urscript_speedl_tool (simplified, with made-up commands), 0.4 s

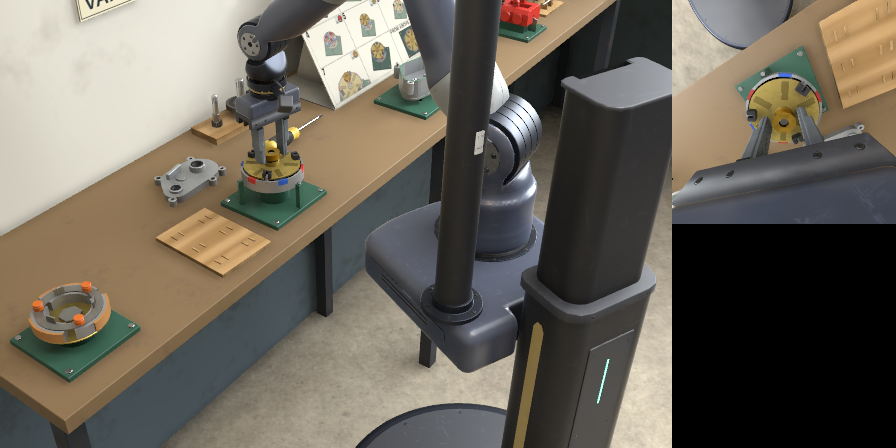R -127 786 1331, 0 100 0, -74 0 -67, 39. Base. Camera 894, -1 58 81, 100 1 0

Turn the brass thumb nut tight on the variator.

speedl(in_tool([0.001, 0.000, 0.000, 0.00, 0.00, -0.02]), a=5)
rq_move(254)
set_base([0.000, 0.000, 0.000])
